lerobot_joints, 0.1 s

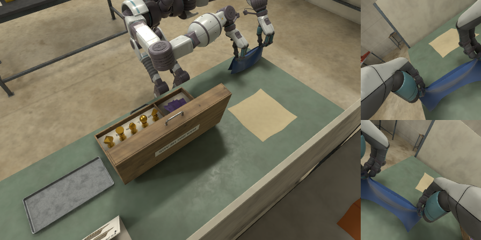R joints 132 15 -84 113 61 -98 93, 652 167 139, 1 0 -100, 100 3 1, 0, tips 21 52 151, 30 68 154, 6 66 153. L joints 120 80 -70 125 72 -76 46, 656 368 139, -1 0 -100, -100 2 1, 0, tips 23 -50 152, 30 -68 153, 6 -64 152. Torso joints 278. Base. Camera 1421 -769 1056, -51 33 -79, 58 81 -4
{"right_j1.pos": 132.2, "right_j2.pos": 14.7, "right_j3.pos": -83.7, "right_j4.pos": 112.9, "right_j5.pos": 60.9, "right_j6.pos": -98.2, "right_j7.pos": 93.0, "right_grip.pos": 0, "right_thumb_x.pos": 21.2, "right_thumb_y.pos": 51.6, "right_thumb_z.pos": 151.2, "right_index_x.pos": 29.6, "right_index_y.pos": 68.2, "right_index_z.pos": 153.9, "right_middle_x.pos": 5.8, "right_middle_y.pos": 65.7, "right_middle_z.pos": 152.6, "left_j1.pos": 120.2, "left_j2.pos": 79.7, "left_j3.pos": -69.8, "left_j4.pos": 125.2, "left_j5.pos": 71.8, "left_j6.pos": -76.2, "left_j7.pos": 45.6, "left_grip.pos": 0, "left_thumb_x.pos": 22.5, "left_thumb_y.pos": -50.0, "left_thumb_z.pos": 151.5, "left_index_x.pos": 29.7, "left_index_y.pos": -68.3, "left_index_z.pos": 153.5, "left_middle_x.pos": 6.4, "left_middle_y.pos": -63.6, "left_middle_z.pos": 152.1, "t1.pos": 277.7, "forward.pos": 0.0, "left.pos": 0.0, "turn_left.pos": 0.0}

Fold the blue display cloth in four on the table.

{"right_j1.pos": 130.9, "right_j2.pos": 14.9, "right_j3.pos": -84.7, "right_j4.pos": 111.7, "right_j5.pos": 59.0, "right_j6.pos": -96.8, "right_j7.pos": 92.2, "right_grip.pos": 0, "right_thumb_x.pos": 24.1, "right_thumb_y.pos": 70.7, "right_thumb_z.pos": 143.1, "right_index_x.pos": 28.7, "right_index_y.pos": 53.8, "right_index_z.pos": 147.5, "right_middle_x.pos": 6.2, "right_middle_y.pos": 61.3, "right_middle_z.pos": 150.6, "left_j1.pos": 118.6, "left_j2.pos": 78.8, "left_j3.pos": -70.4, "left_j4.pos": 124.0, "left_j5.pos": 70.0, "left_j6.pos": -74.5, "left_j7.pos": 45.7, "left_grip.pos": 0, "left_thumb_x.pos": 24.7, "left_thumb_y.pos": -70.0, "left_thumb_z.pos": 143.4, "left_index_x.pos": 29.1, "left_index_y.pos": -53.3, "left_index_z.pos": 147.4, "left_middle_x.pos": 6.6, "left_middle_y.pos": -59.7, "left_middle_z.pos": 150.0, "t1.pos": 277.7, "forward.pos": 0.0, "left.pos": -0.1, "turn_left.pos": 0.0}
